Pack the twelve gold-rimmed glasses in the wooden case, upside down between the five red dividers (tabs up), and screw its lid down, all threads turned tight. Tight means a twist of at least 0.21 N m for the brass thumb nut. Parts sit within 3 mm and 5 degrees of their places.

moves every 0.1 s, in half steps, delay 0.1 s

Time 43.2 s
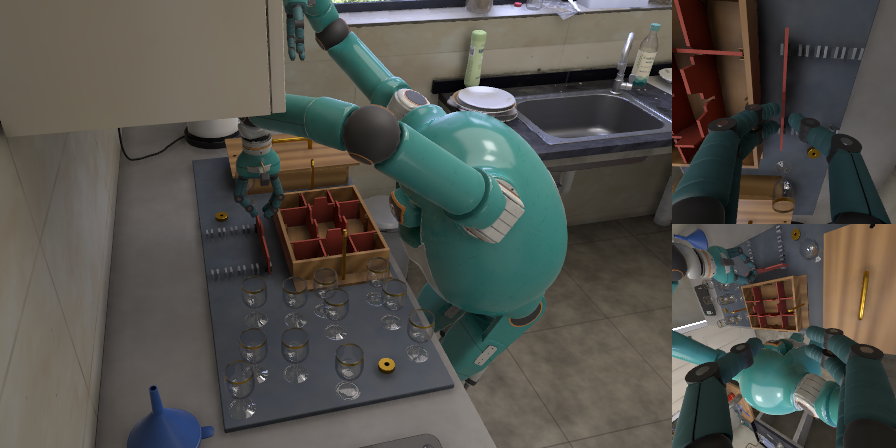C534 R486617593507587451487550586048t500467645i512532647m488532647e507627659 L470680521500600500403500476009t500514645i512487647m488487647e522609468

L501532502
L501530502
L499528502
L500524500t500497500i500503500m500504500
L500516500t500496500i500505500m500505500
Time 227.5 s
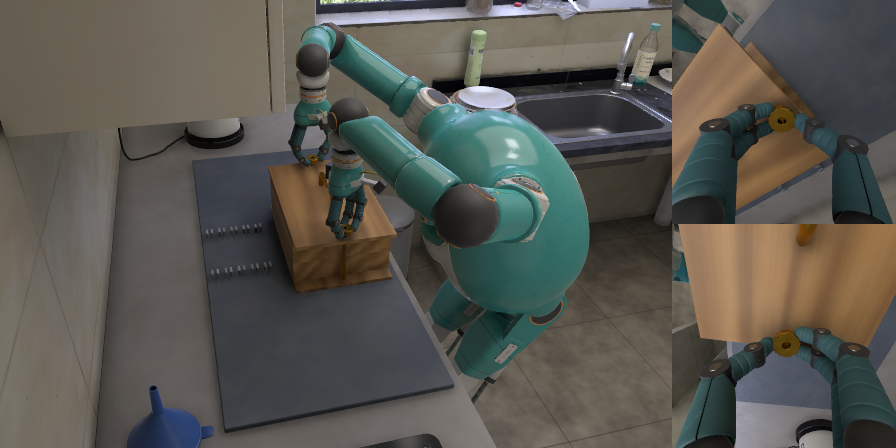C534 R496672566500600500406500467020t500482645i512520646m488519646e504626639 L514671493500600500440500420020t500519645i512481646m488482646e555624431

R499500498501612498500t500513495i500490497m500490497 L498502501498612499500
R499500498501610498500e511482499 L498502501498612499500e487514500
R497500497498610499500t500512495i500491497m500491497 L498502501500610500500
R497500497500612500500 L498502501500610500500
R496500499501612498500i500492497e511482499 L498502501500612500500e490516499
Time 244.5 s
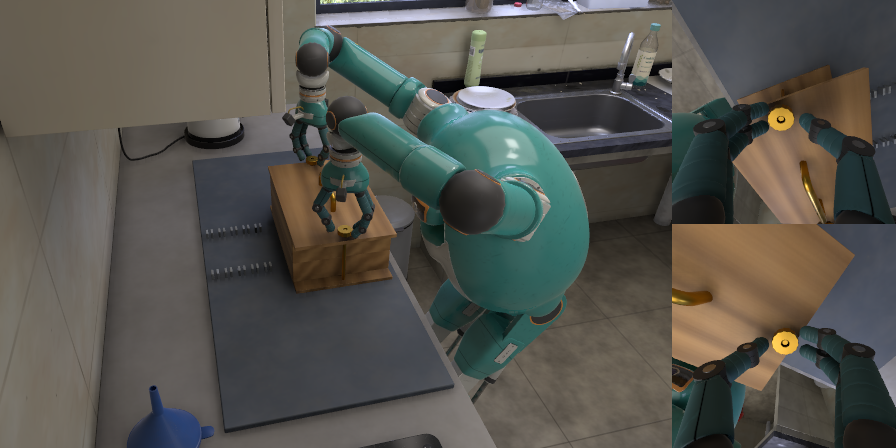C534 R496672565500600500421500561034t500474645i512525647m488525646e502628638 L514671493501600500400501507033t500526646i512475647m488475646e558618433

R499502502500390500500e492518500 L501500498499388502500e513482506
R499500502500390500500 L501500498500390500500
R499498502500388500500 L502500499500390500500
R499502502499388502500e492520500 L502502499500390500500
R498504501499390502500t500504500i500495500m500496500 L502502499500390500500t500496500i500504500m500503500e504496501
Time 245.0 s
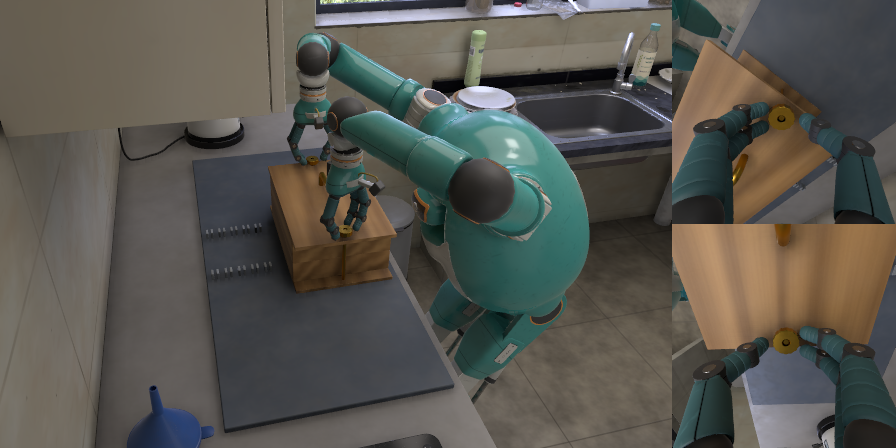C534 R496672566501600500407500464034t500474645i512525647m488525646e500633638 L514671493500600500442500418033t500526646i512475647m488475646e561614434

R499502502501390502500t500505500i500494500m500495500 L502502501500388500500t500495500i500505500m500504500
R498502501502396501500t500505500 L502502501500396500500t500495500i500505500
R499502502500434500500t500505500i500494500m500495500 L500502500500436500500t500495500i500505500m500504500
R499500502500476500500t500501500i500498499m500498500 L500500500500476500500i500501500m500504501
Rt500508497i500492497m500494498 L500500500t500499500
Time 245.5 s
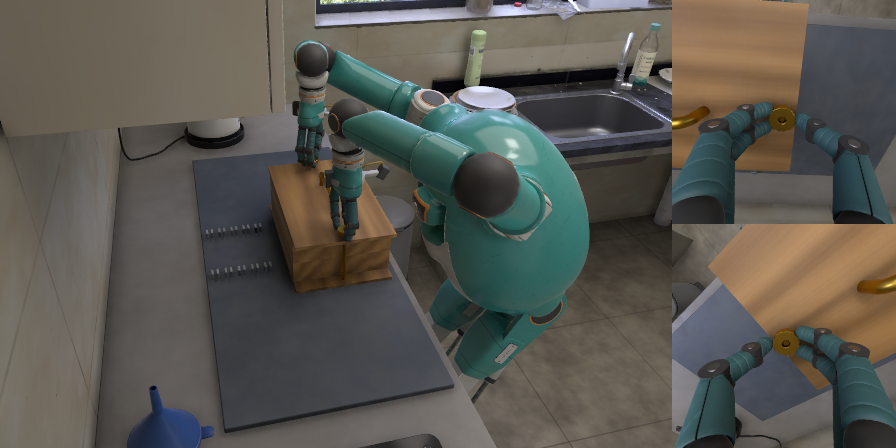C534 R496672566500600500469500405025t500479646i512521647m488521647e498638637 L514672493500600500527500404024t500521646i512480647m488479646e562612435

Rt500515493i500485494m500488495 Lt500491496i500508497m500506498
R500500500500508500500t500520491i500482493m500484494 L500500500500508500500t500485494i500513496m500510496
R502500501500546500500t500518492e506488506 L500500500500546500500t500487495i500511496m500508496
R502500499500586500500t500519491i500482493m500485494 L498500499500586500500i500511497m500508497
R502500499501606498500t500514495i500486496m500489497e511476505 L498500499500606500500e491512495
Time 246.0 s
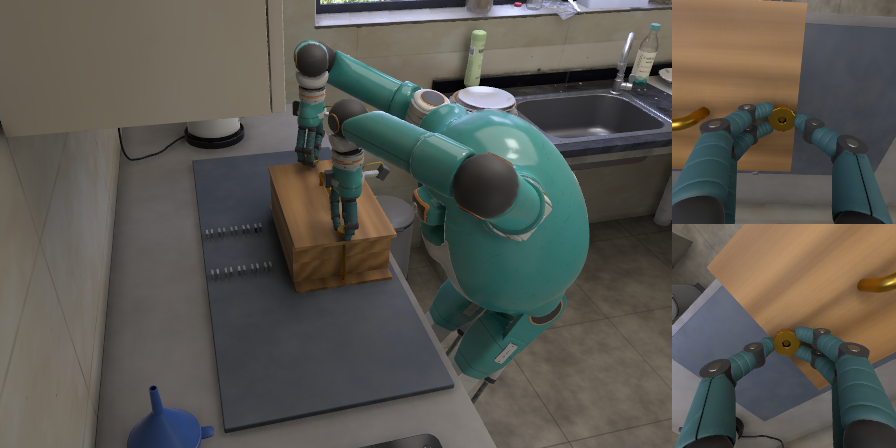C534 R496673566500600500458500409020t500482644i512520646m488519646e498637637 L514672493500600500515500401020t500519645i512481646m488481646e562613434

R502498499499612498500t500513495i500487496m500490497 L498500501500610500500
R501498498500612500500 L498500501500612500500t500489496
R501500498500610500500 L498500501500612500500
R501500496501610498500e510480503 L498500501500610500500e490514497
R499500498499612498500 L498500501500610500500
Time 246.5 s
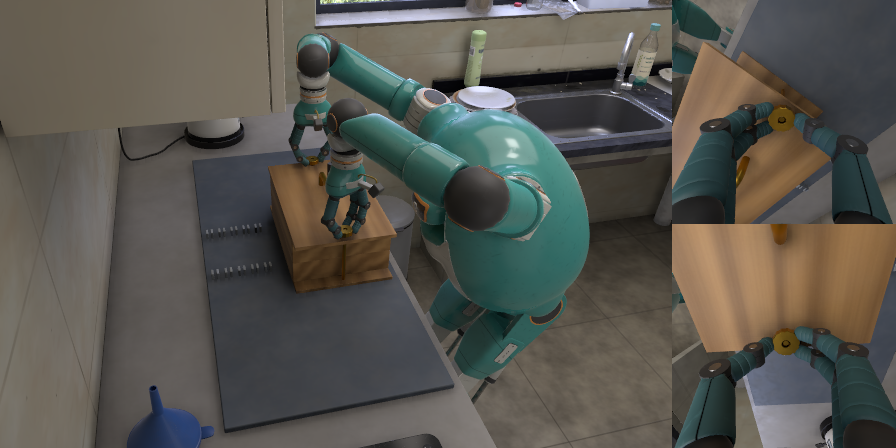C534 R496673566500600500401500487021t500481645i512520646m488519646e500632638 L514672493500600500425500434020t500519645i512481647m488481646e559617433

R499500498500612500500 L499500502500610500500m500507498
R497500497500610500500e510480501 L499500502500610500500e490514497
R497500497501610498500t500512495i500489496m500491497 L499500502500612500500
R496500499499612498500t500513495i500488496 L499500502500612500500
R496500499500612500500t500515493i500487495m500489496e510482501 L499500502500612500500e490514497
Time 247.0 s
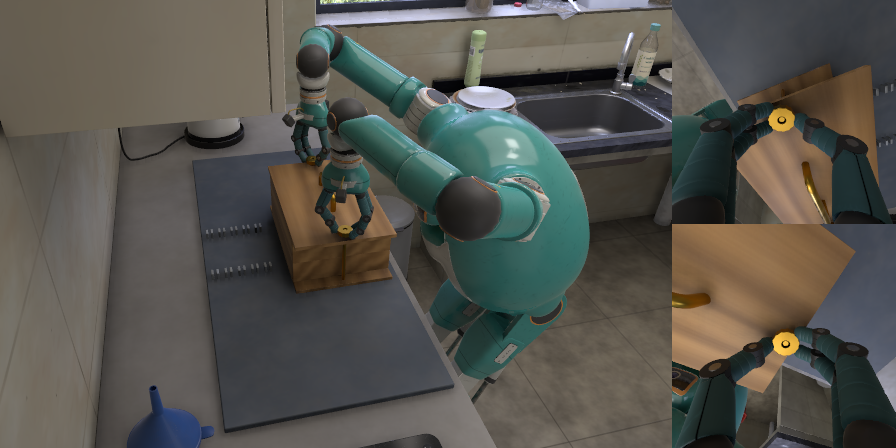C534 R496673565500600500437500578021t500481645i512519646m488518646e503627639 L514672494500600500404500529020t500519645i512481647m488481646e556621432

R496500499500612500500t500514495i500488496m500491497 L499500502500610500500
R496500499501610498500t500516493i500487495m500489496 L500500500500610500500m500509497
R496500501499610498500t500518492i500485494m500487495e510484501 L500500500501610498500t500487496i500512496m500510497
R496500501500612500500t500516493i500487495m500489496 L500500500501612498500t500489496i500511496m500509497
R495500503500612500500t500518492i500485494m500487495 L500500500500612500500t500487496i500512496e494512498
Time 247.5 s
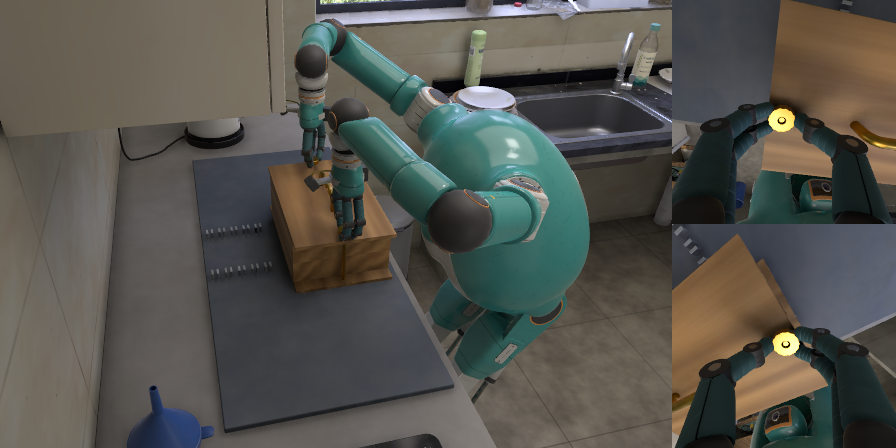C534 R496673565501600500533500594021t500481645i512519646m488518646e505623639 L514672494500600500475500597020t500519645i512481647m488481646e553626431

R495500503501610498500t500519491i500484494m500486495 L500500500500610500500t500486495m500510497
R497500503501610498500t500520491e514480502 L500500500500610500500
R497500503501610498500 L500500500500610500500t500487495m500509497
R499500504500612500500i500483494 L501500498500612500500
R499500504500612500500 L501500498498612499500e492516498
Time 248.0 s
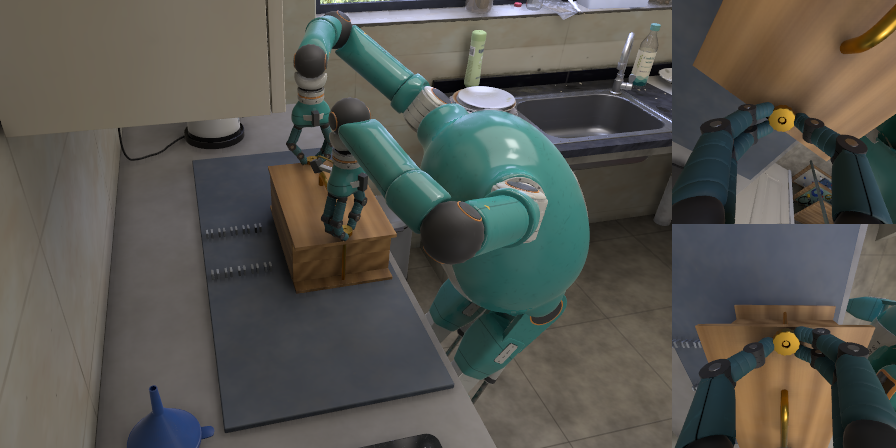C534 R495673565501600500598499521020t500482644i512519646m488518646e508618639 L515672494500600500570500572020t500519645i512481647m488481646e551631430

R499500504501610498500t500517493i500485495m500487496 L501500498498610499500t500488496i500510497m500508497
R501500504501610498500t500519492i500483494m500486495e515480500 L501500498501610498500
R501500504501612498500 L498500499501612498500t500492497i500507498m500505498e496508499
R501500502501610498500m500485494 L498500499500612500500e502496501
R501500502501602498500t500514494i500487495m500489496 L498500499500602500500t500494498i500506499m500504499
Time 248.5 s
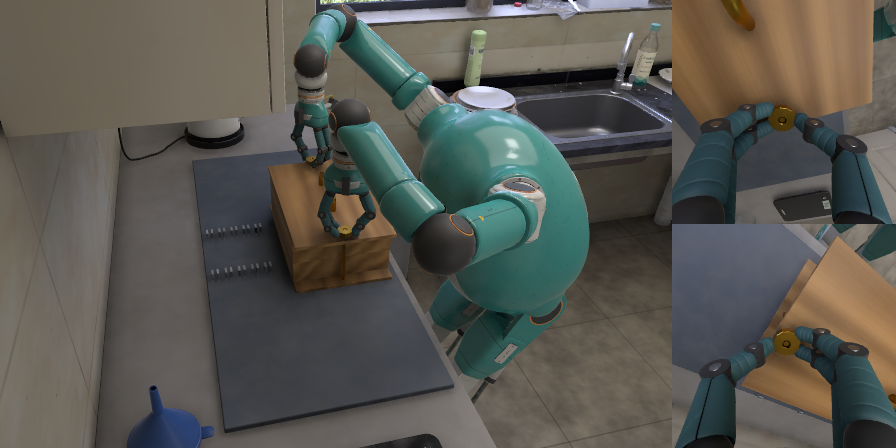C534 R495673566500600500568500427020t500482644i512519646m488519646e512614639 L515672493500600500597500478020t500519646i512481647m488481646e549635430

R501498502500566500500t500505499i500495499m500496499 L500500500500564500500t500498500i500502500m500501500
R502498501500518500500t500499500i500501500m500501500 L500498500500518500500t500501500i500499500m500499500
R500496500500458500500t500498500i500502500m500502500 L500498500500460500500t500502500i500498500m500498500
R498496499500414500500t500497500i500503500m500503500 L501498502500414500500t500503500i500497500m500497500e510480501
R498498499499394502500t500497500i500503500m500503500 L501498502500392500500t500504500i500496500m500496500
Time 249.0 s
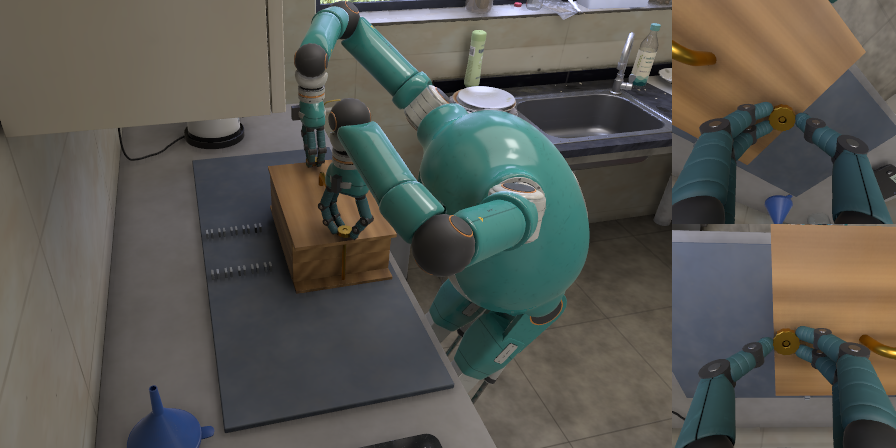C534 R495672566500600500538500408024t500480645i512521647m488521646e512613639 L515672493500600500583500445024t500521646i512480647m488480647e549635430

R498500499499390502500e491512501 L501498502500390500500t500505500i500496500m500495500
R499500498499388502500 L499500502500390500500i500497499m500497500
R499500498499388502500t500498500m500501500 L499498502499388502500t500502499e509478505
R501500498501388502500t500498500i500501500m500501500 L498500501500388500500
R501500498499390502500t500498500m500501500 L499500502500390500500e511478503
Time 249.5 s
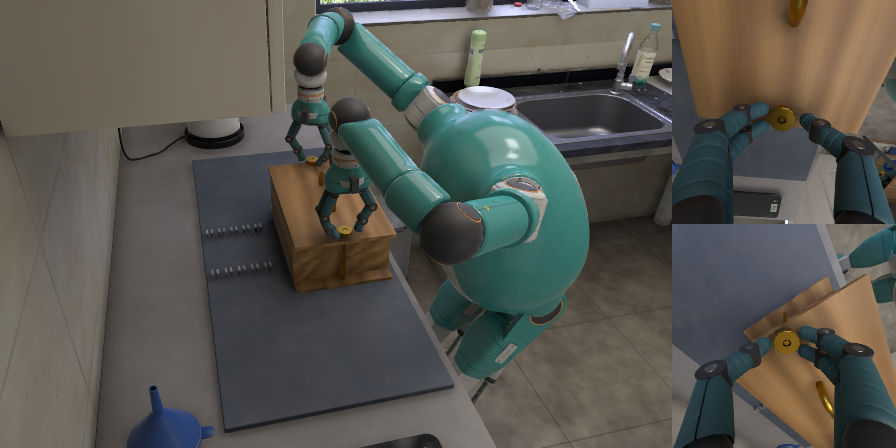C534 R495672565500600500598499483030t500477645i512524647m488523646e509617639 L515671494500600500591500541034t500527646i512475647m488475647e552630430

R501500498499390502500t500498500m500501500e490512497 L499500502500390500500
R501500498499390502500 L498500501499390502500
R502500499499388502500 L498500501499390502500
R502502499502388501500e490514497 L498500499500388500500
R502500499501390502500 L498498499500388500500e511482503
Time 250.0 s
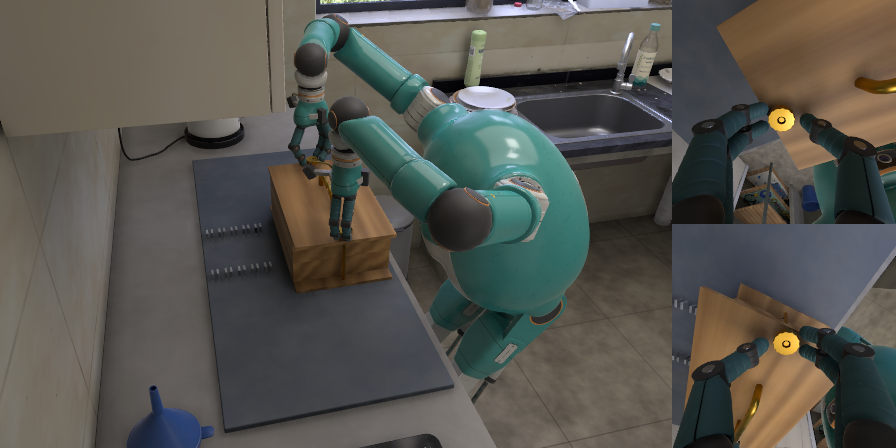C534 R495672565500600500566500575034t500474645i512525647m488524646e506621639 L514671494500600500513500599034t500526645i512475646m488475647e554625431

R502498499499390502500 L498500499500390500500
R502498501499390502500 L498500499499390502500
R502500501500390500500e490516499 L497500497499390502500e511482503
R502502501500388500500 L499500498500390500500
R502500501499388502500 L501500498500388500500
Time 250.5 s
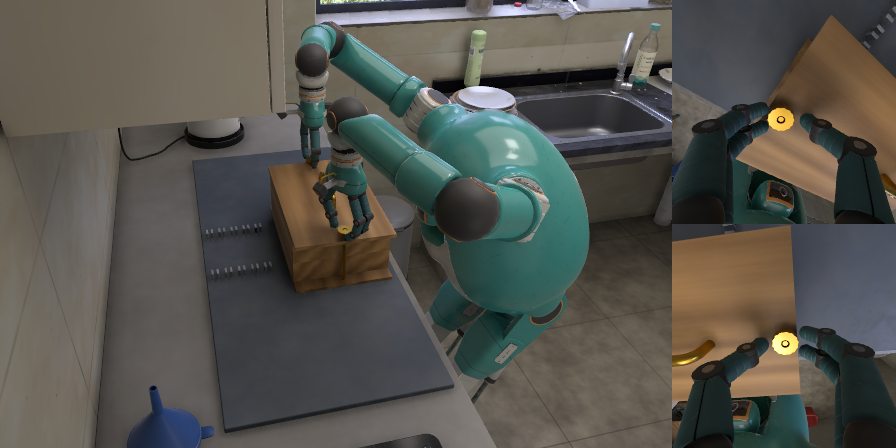C534 R496672565500600500461500592034t500474645i512525647m488525646e503626639 L514671494500600500416500555034t500526645i512475646m488475647e557619433

R501502502499390502500e492516500 L501502498500388500500e511482505
R501502502499390502500t500503500i500495499m500496500 L501502498500390500500t500497500i500504500m500504500
R501504502500390500500t500504500i500494499 L501502498500390500500t500496500m500505500
R501504502502396501500i500494500m500496501e491516495 L501504498500396500500i500504500m500505500
R500502500500434500500t500504500i500496500m500496500 L499502498499434502500t500496500i500504500m500505500
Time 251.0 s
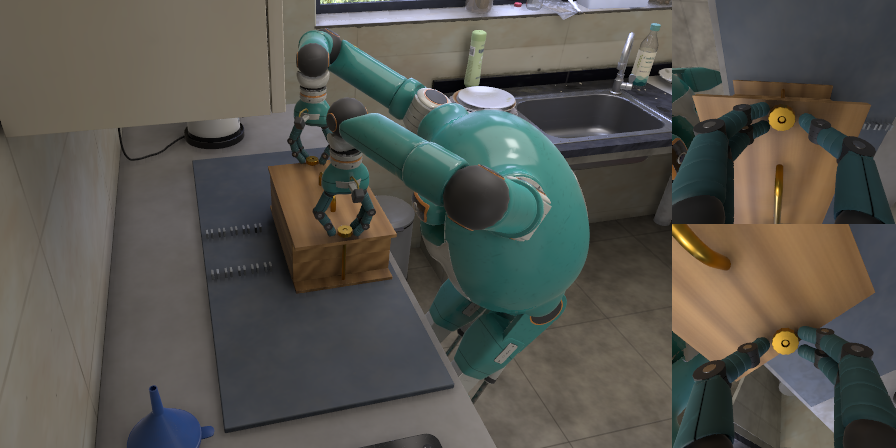C534 R496672565500600500403501525029t500476645i512522646m488522646e501631639 L514672493501600500406501466030t500524645i512477646m488477647e559616433

R500500500500476500500t500504500i500501500m500495500 L500500500t500496500i500504500m500501500
R500500500t500504501m500494500 Lt500496500i500499500
Rt500503499i500495499m500496499 L498500499500500500500t500499500
R500500500500506500500t500512495i500487496m500489496 L498500499500506500500t500492497i500508498m500509497
R500500500500540500500t500514494i500486496m500488495 L499500502500540500500t500482493i500517495m500518494e498502499
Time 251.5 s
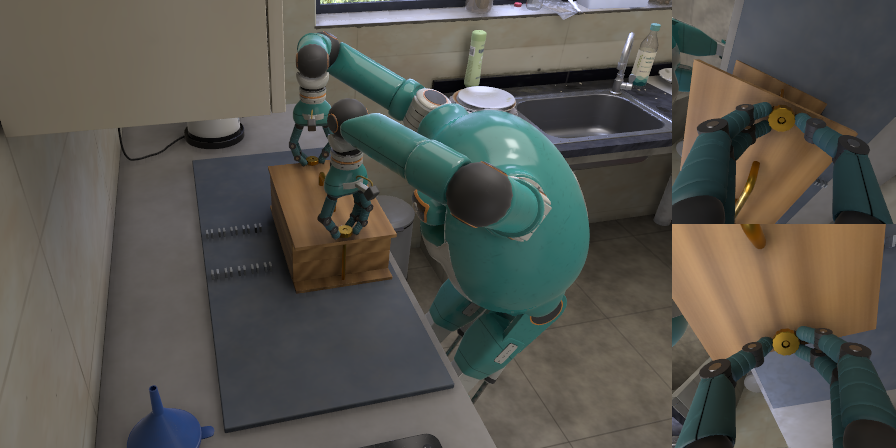C534 R496673565501600500400501496023t500480645i512520647m488519647e501632638 L514672493500600500420500440025t500520645i512478647m488478647e560615433

R501500498500578500500t500516493i500486495m500486494 L499500502500578500500t500481492i500519494m500519494
R499500498500596500500t500517492i500486495m500485494 L499500502500596500500t500484493i500515495m500515495
R499500498500600500500t500519492i500485495m500484494e510480503 L499500502500600500500t500483493i500515495m500515495e490514497
R499500498501600498500i500485495 L500500500500600500500t500480492i500517494m500517494
R499500498499600498500t500520492i500484495 L500500500500600500500t500478490i500519493m500519493
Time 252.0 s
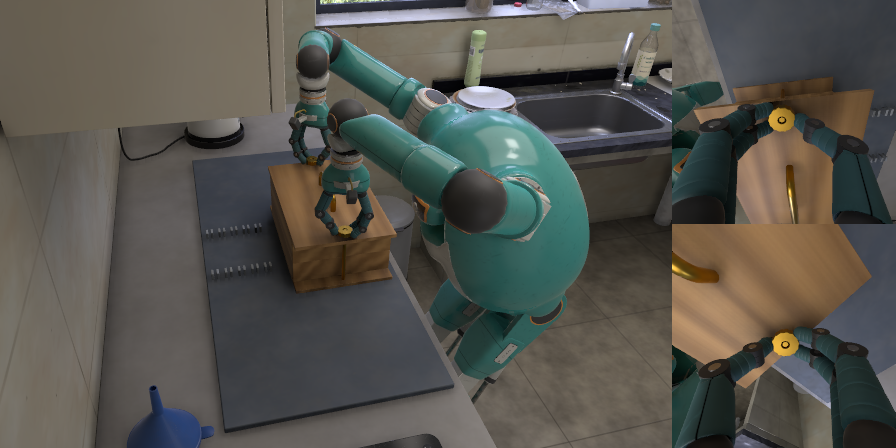C534 R496673565500600500418500557020t500481645i512518646m488518646e502629638 L514672494500600500400500502020t500518645i512481646m488482646e558618433

R496500499498600499500t500520491e510484503 L499500502501600498500t500483493i500515495m500515495e492512498
R496500499500600500500t500521491i500483494m500483493 L500500500498598499500t500481491i500517493m500517493
R496500499501600498500t500522490m500482493 L500500500500598500500t500478490i500519493m500519493
R496500499501598498500t500524489i500481493m500481492e508484500 L500500500500600500500t500483493i500515495m500515495
R496500501500598500500t500525488i500480492m500479492 L500500500500600500500
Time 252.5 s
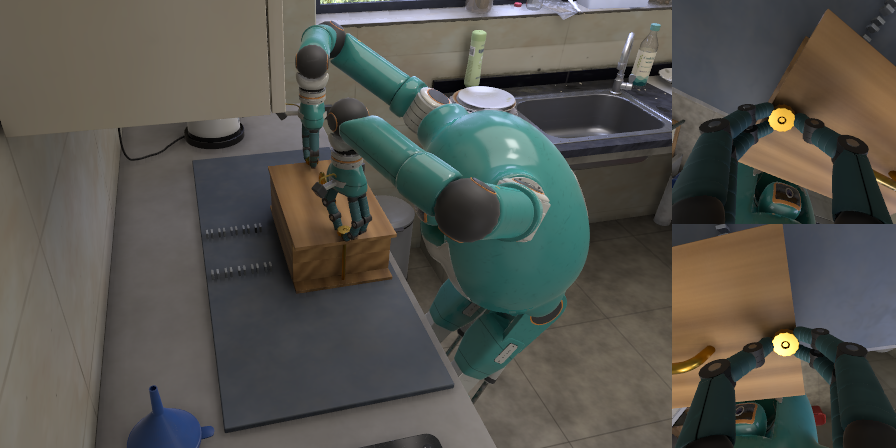C534 R496673565500600500496500600020t500481645i512518646m488518646e504625639 L514672494500600500440500580020t500518645i512481646m488482646e556622432

R496500501500600500500 L500500500500598500500t500481491i500517493m500517493e494510498
R496500501501596498500m500479491 L500500500501596498500t500478489i500519492m500519492
R496500501499590498500 L500500500500590500500t500476488i500521491m500521491
R496500501500578500500e510486503 L500500500500576500500t500478490i500519493m500519493
R498500501500564500500 L500500500500564500500t500482492i500516494m500515494
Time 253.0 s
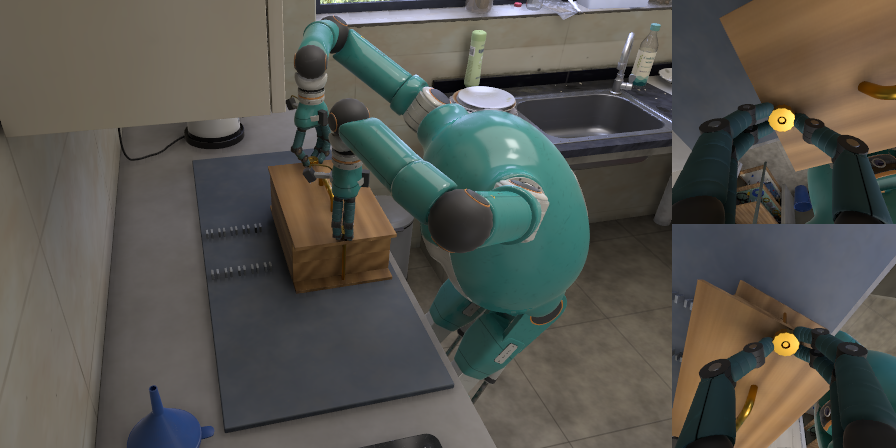C534 R495673565501600500575499567020t500482644i512518646m488518646e506621639 L515672494500600500525500597019t500518644i512481646m488482646e554626431

R498500501500548500500 L500500500500548500500t500480490i500518493m500517493
R498500501500534500500 L500500500500534500500t500482492i500516494m500515494
R498500501500518500500 L499500502500518500500t500479490i500518493m500517493
Lt500477489i500520492m500519492
L498500501501502498500t500476488i500521491m500520492
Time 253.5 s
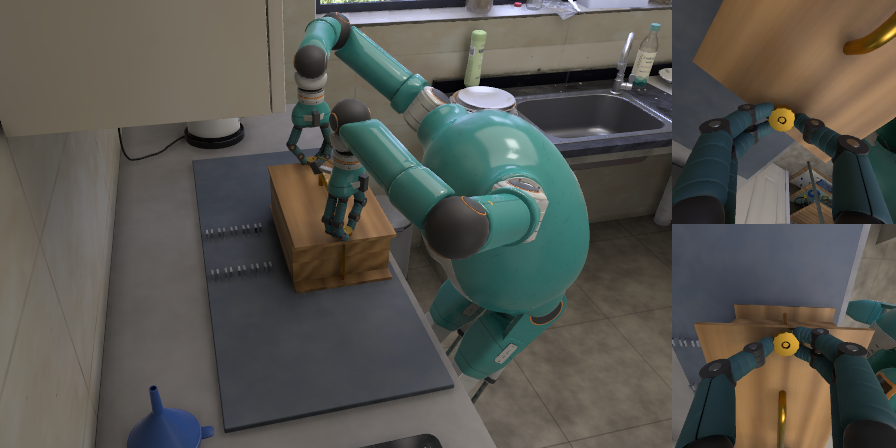C534 R495673565500600500595499533020t500482644i512518646m488518646e507619639 L515672494500600500560500580020t500518644i512481646m488482646e553628430

hold
L499498502500500500500
Li500521492
hold
R498500501500504500500 L499500502500504500500
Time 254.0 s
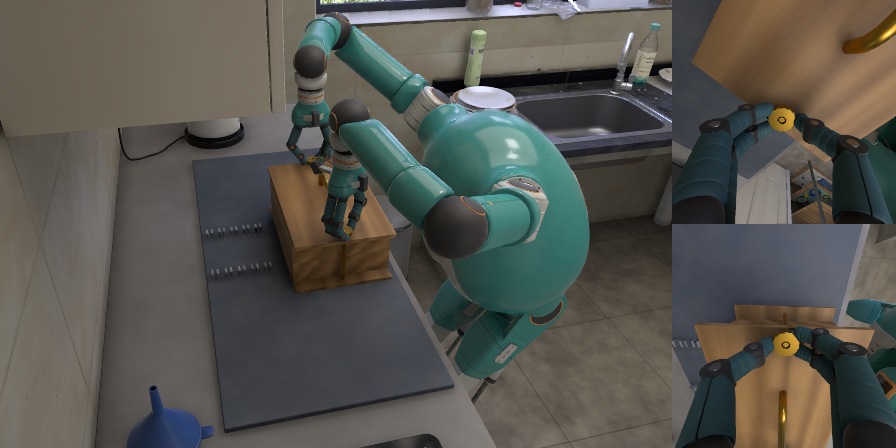C534 R495673565501600500595499532020t500482644i512518646m488518646e508619639 L515672494500600500560500580019t500518644i512481646m488482646e553628430

R498500501500520500500 L500500500500526500500e502498499
R498500501500536500500 L500498500500548500500
R499500502500536500500 L500498500500552500500
R499500502500526500500 L500500500501546498500
R498500499499514502500 L499500502501534498500
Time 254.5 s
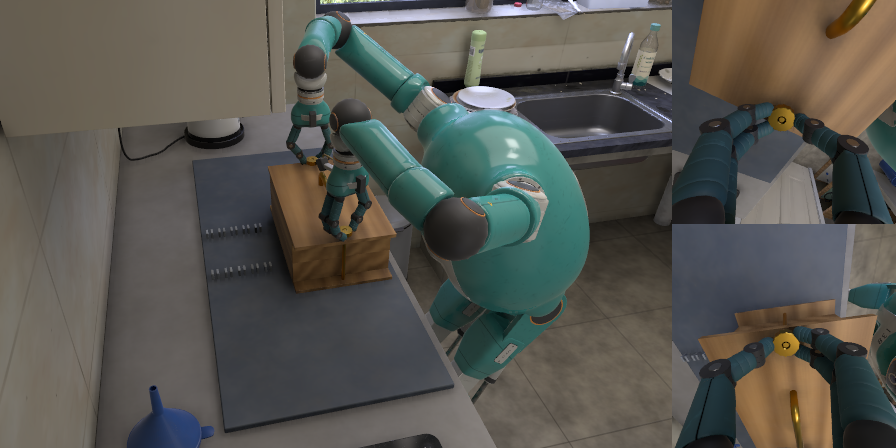C534 R495673565501600500599499511020t500482644i512518646m488518646e508619639 L515672494500600500582500557019t500518644i512481646m488482646e552629430

L499498502500524500500t500479490i500520492m500518493
Lt500476488i500522491m500520492
L499500502500504500500
hold
hold
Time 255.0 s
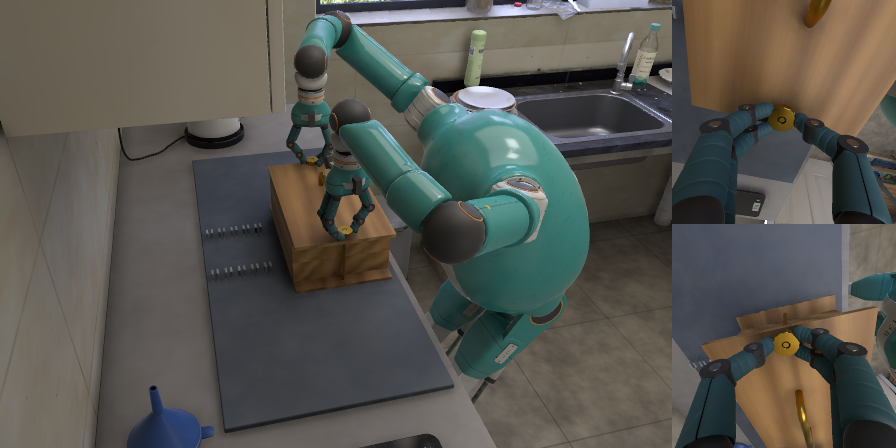C534 R495673565500600500600500507020t500482644i512518646m488518646e508618639 L515672494500600500590500544019t500518644i512481646m488482646e552630430

R499500502500528500500 L499498502500526500500
R499498502500554500500e508488500 L500498500501552498500e498504499
R499500502498556499500 L500500500501556498500
R499500502498548499500 L500498500500548500500
R498498501501536498500 L500498500500538500500
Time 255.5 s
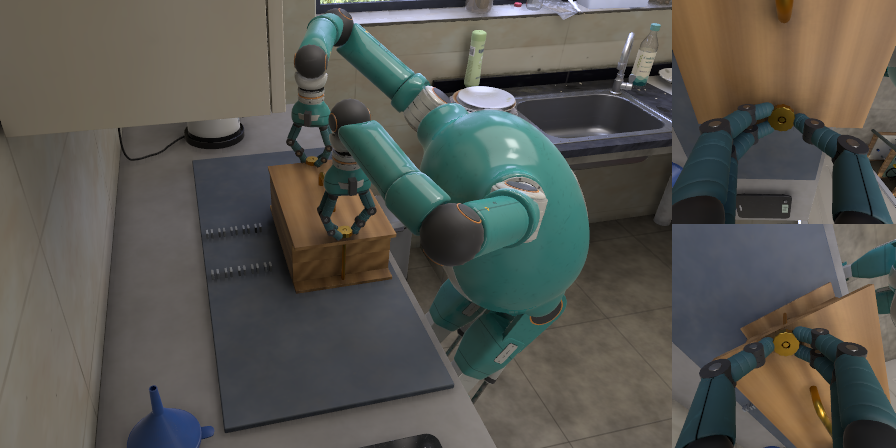C534 R495673565500600500598500479020t500482644i512518646m488518646e509617640 L515672493500600500598500518019t500518644i512481646m488482646e551631430

R498498499500526500500 L500500500500526500500
R500500500500514500500 L499500502500514500500
R499500502500506500500
hold
hold
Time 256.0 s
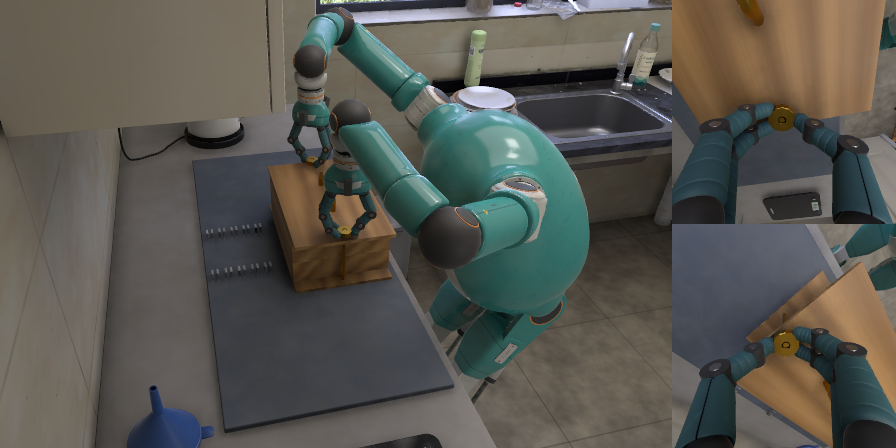C534 R495673566501600500592499460019t500482644i512518646m488518647e510616639 L515672493500600500600500497019t500518644i512481646m488483646e551632430

L499498502501512498500
L500498500501522498500
L500500500500518500500
hold
hold
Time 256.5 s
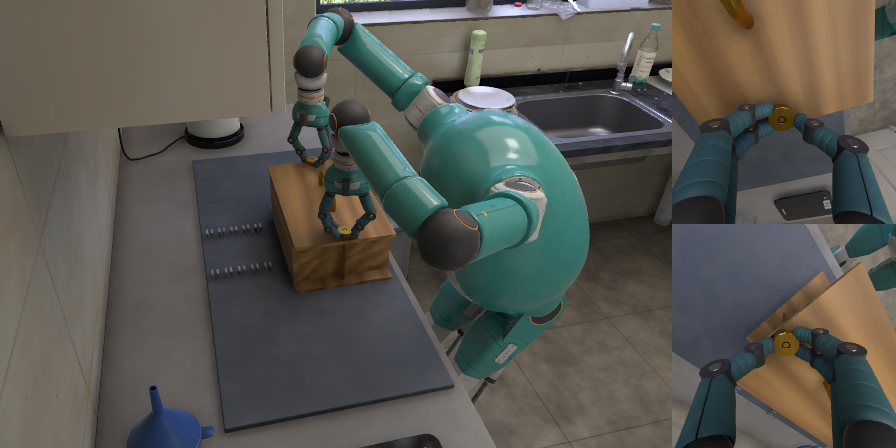C534 R495673566501600500592499460020t500482644i512518646m488519647e510617640 L515672493500600500599500487019t500518644i512481646m488483646e550633430

Rt500519492i500485495m500483494 Lt500482492i500517494m500514495
Rt500506498i500495499m500494499 Lt500494498i500506499m500505499
Rt500499500i500501500m500501500 Lt500501500i500499500m500499500
R498500499t500498500i500502500m500502500 Lt500502500i500498500m500498500
R498500499t500497500i500503500m500503500 L501500502t500503500i500497500m500497500
Rt500496500i500504500m500503500 Lt500504500i500496500m500496500
Rt500493500i500507499m500506499 Lt500507501i500495500m500492500
Ri500507499 Lm500492500
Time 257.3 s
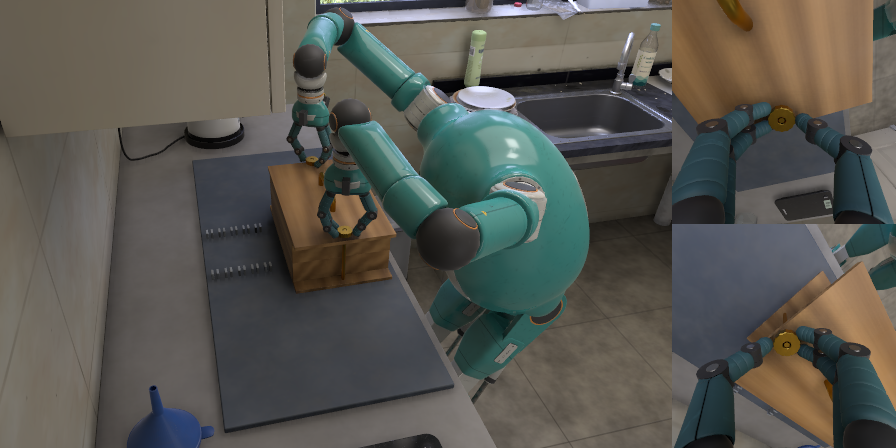C534 R495673566501600500591499459027t500478645i512522647m488523647e510616639 L515672493500600500599500487027t500522645i512477647m488479647e550633430

Rt500496501i500504500m500503500 Lm500495500
Rm500501500 Lm500499500
R502496501 L501496498
R503482505 L503482497
R505464512 L509464492
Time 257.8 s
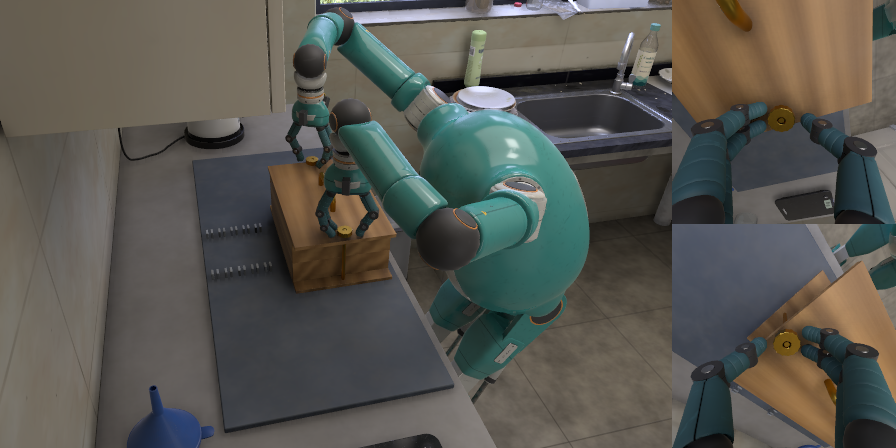C534 R495673566501600500591499459038t500472646i512528646m488527647e510616639 L515672493500600500599500487037t500527646i512473647m488472647e550633430

R512454529 L521454479e528478490
R519452548 L536450465
R524450558 L546450458
R524454559 L549452456
R518466550e533500535 L538464465
